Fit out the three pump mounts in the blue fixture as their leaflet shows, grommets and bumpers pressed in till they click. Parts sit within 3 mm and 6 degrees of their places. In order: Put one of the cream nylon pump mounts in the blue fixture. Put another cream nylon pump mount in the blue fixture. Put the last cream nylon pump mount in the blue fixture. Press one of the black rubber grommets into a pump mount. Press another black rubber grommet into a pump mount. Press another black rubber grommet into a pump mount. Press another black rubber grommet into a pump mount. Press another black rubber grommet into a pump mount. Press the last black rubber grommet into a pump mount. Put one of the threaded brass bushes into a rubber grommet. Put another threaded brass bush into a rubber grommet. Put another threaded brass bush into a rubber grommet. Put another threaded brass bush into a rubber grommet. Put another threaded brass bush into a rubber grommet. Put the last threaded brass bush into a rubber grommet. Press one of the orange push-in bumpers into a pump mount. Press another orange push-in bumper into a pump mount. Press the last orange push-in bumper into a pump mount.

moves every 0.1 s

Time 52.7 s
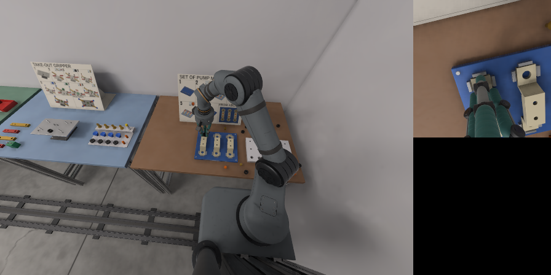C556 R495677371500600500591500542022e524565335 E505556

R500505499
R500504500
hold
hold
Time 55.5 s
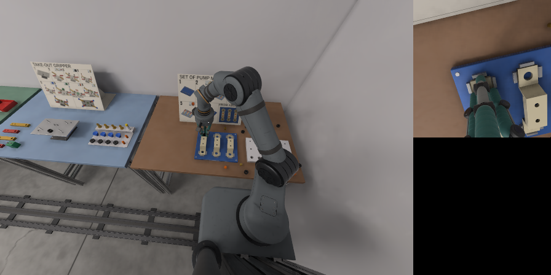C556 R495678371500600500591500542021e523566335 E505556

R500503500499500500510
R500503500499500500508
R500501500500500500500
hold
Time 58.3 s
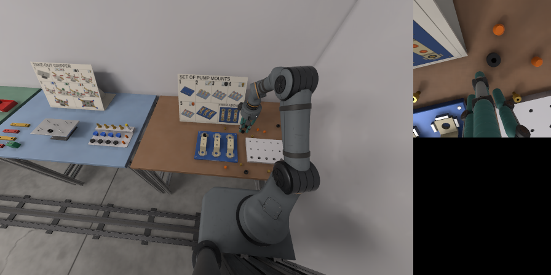C556 R557679381500600500591500542034e563566338 E505556

R499511497
R500507499
hold
hold
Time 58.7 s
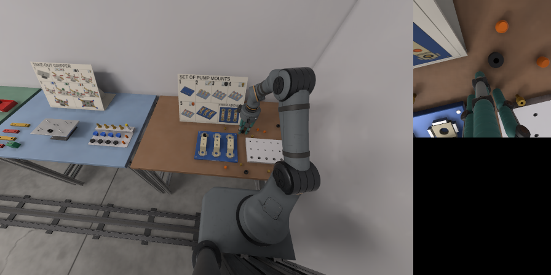C556 R557682380500600500591500542034e563567339 E505556

hold
R500500500500500500487
hold
hold
hold
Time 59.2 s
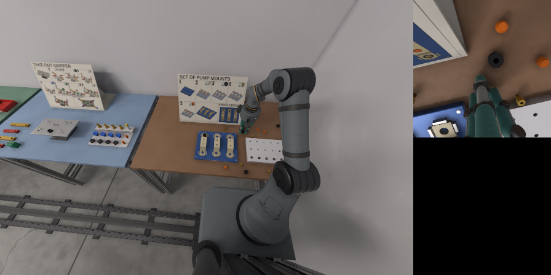C556 R557682380500600500591500542022e563567339 E505556

hold
hold
hold
hold
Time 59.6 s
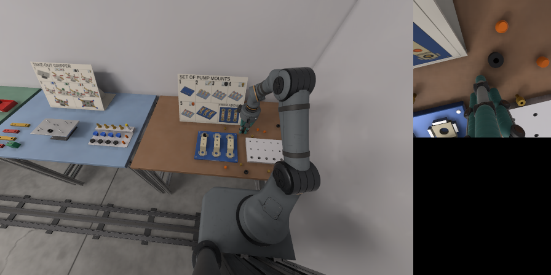C556 R557682380500600500591500542021e563567339 E505556

R500493500
R497485499
R485480496
R470480492
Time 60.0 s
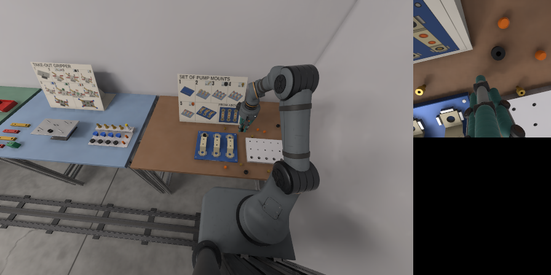C556 R555677380499600500591500542021e561564336 E505556

R457487489
R450496487
R448500486
R449500486
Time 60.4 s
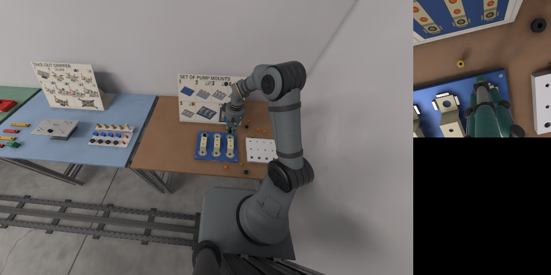C556 R532674374500600500591500542021e550560333 E505556

R450499486
R454501488
R469506492
R485510496
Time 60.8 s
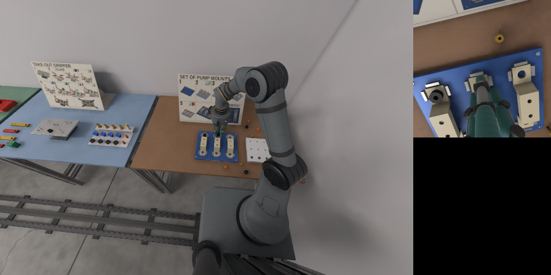C556 R516675370501600500591499542021e538560332 E505556

R496508499
hold
R500500500
hold
hold
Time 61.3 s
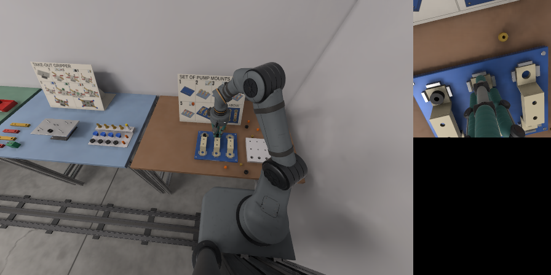C556 R515676370500600500591500542021e537562333 E505556

R500501500
R499503500
R499504500
R499504500
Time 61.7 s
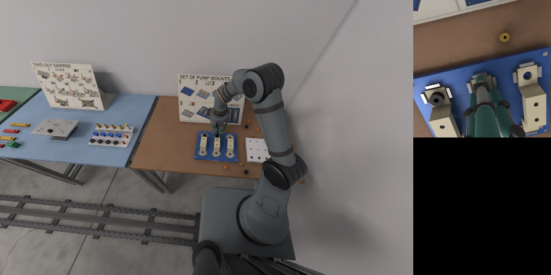C556 R515678370500600500591500542021e537562333 E505556

R500502500
hold
R500499500500500500490
R500500500500500500490
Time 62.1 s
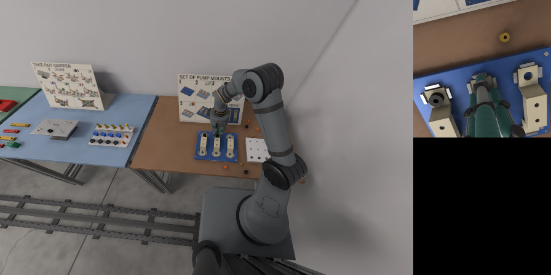C556 R515678369500600500591500542022e536562333 E505556

R500500500500500500490
hold
hold
hold
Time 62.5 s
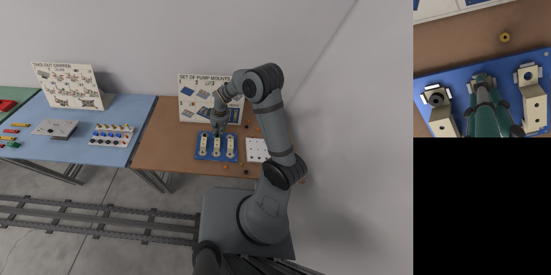C556 R515678369500600500591500542021e536562333 E505556

hold
hold
R500503500
R500507500
R500508500
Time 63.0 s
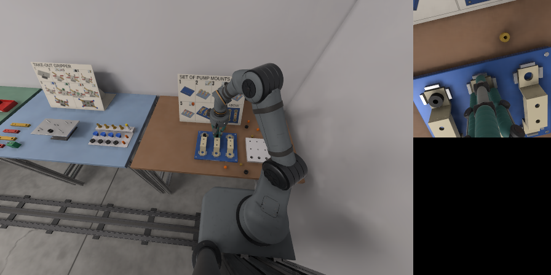C556 R515678370500600500591500542021e536563334 E505556

R500511500
R500512500
R500510500
R500507500
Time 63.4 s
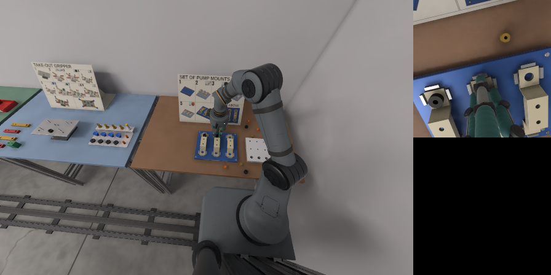C556 R515679370500600501591500542021e536563335 E505556

R500504500
R500500500
R500497500
R500496500
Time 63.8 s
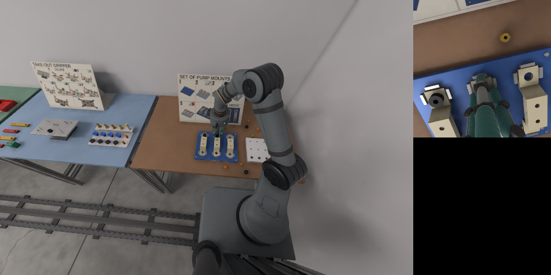C556 R515678369500600500591500542021e536562333 E505556

hold
hold
hold
R500502500
R500503500500500500510
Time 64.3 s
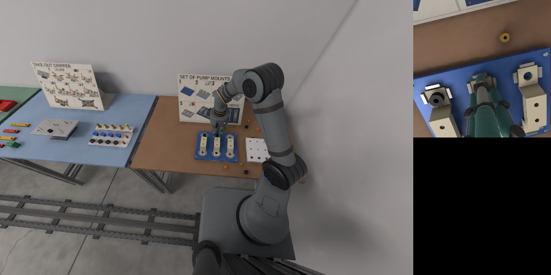C556 R515678370500600500591500542021e536562333 E505556

R500503500500500500508
hold
hold
hold
hold
